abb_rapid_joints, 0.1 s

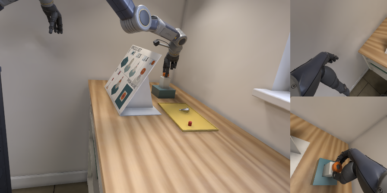R joints 25 55 -16 23 45 -54 -58, 674 -339 970, 0 0 -100, 90 44 0, 29, tips 16 25 124, 23 69 125, 6 69 125, -10 40 64, -21 39 57. L joints 62 43 -93 131 11 -109 70, 387 199 1131, 0 0 -100, -91 -42 0, 96, tips 15 12 123, 21 -106 124, 4 -106 125, -13 -107 122, -28 -104 102. Torso joints 789. Base. Camera -421 -699 1184, 88 38 -30, 43 -90 12
T_ROB_R: MoveAbsJ [24.6,55.5,-15.8,23.1,44.8,-54.0,-58.2], vmax, fine, tool0;
T_ROB_R: g_MoveTo 29.3;
T_ROB_R: Set_thumb [16.2,25.0,124.0];
T_ROB_R: Set_index [23.4,69.5,125.1];
T_ROB_R: Set_middle [6.1,69.1,124.8];
T_ROB_R: Set_ring [-9.7,40.1,63.8];
T_ROB_R: Set_little [-21.1,39.1,56.9];
T_ROB_L: MoveAbsJ [62.0,43.1,-92.9,131.3,10.9,-108.5,69.7], vmax, fine, tool0;
T_ROB_L: g_MoveTo 96.0;
T_ROB_L: Set_thumb [15.1,12.0,123.1];
T_ROB_L: Set_index [21.1,-105.7,124.2];
T_ROB_L: Set_middle [4.0,-106.2,125.3];
T_ROB_L: Set_ring [-12.5,-106.9,121.5];
T_ROB_L: Set_little [-28.1,-104.4,102.2];
Set_torso [788.9];
Set_base [0.0,0.0,0.0];

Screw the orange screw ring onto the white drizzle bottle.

T_ROB_R: MoveAbsJ [24.6,55.5,-15.8,23.1,44.8,-54.0,-58.1], vmax, fine, tool0;
T_ROB_R: g_MoveTo 14.3;
T_ROB_R: Set_thumb [15.3,36.9,121.1];
T_ROB_R: Set_index [23.4,62.5,123.2];
T_ROB_R: Set_middle [6.1,63.2,123.0];
T_ROB_R: Set_ring [-9.7,40.1,60.9];
T_ROB_R: Set_little [-20.1,39.7,55.5];
Set_base [0.1,0.0,0.0];
